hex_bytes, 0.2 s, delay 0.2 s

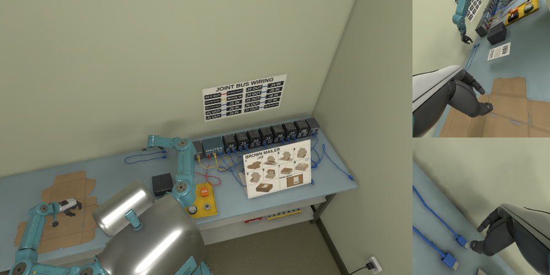R -382 1420 1093, 22 98 4, -18 0 98, 14, tips 15 26 124, 15 67 125, 6 43 75. L -789 1331 584, -1 100 1, -55 0 -83, 14, tips 15 -26 125, 15 -67 126, 7 -43 74. Base. Camera 1492, -4 78 63, 100 5 0

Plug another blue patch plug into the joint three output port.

8447F78DC7F480A82CDC1800800800800800800800800800800800800800800800DA9800800800800800800800800800800800800
